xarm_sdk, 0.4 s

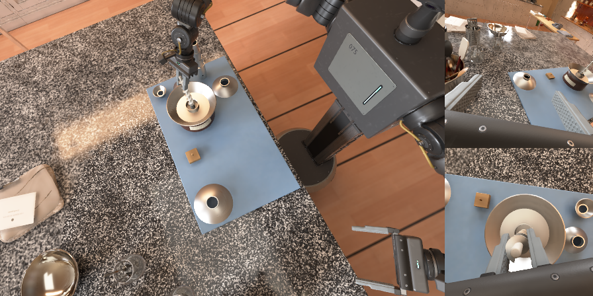R 642 -332 288, 36 15 -92, 38 -93 0, 26. L 421 432 405, 80 -47 -38, -48 -87 7, 110. Camera 655 245 1031, -6 -33 -94, -91 41 -8
right.set_servo_cartesian([641.9, -332.2, 288.3, -180.0, -22.9, 22.3])
right.set_gripper_position(199)
left.set_servo_cartesian([420.9, 432.1, 404.7, 169.4, -67.6, -18.9])
left.set_gripper_position(850)

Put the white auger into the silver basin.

right.set_servo_cartesian([642.0, -332.1, 288.2, -180.0, -22.9, 22.3])
right.set_gripper_position(354)
left.set_servo_cartesian([421.1, 432.0, 404.8, 169.4, -67.6, -18.9])
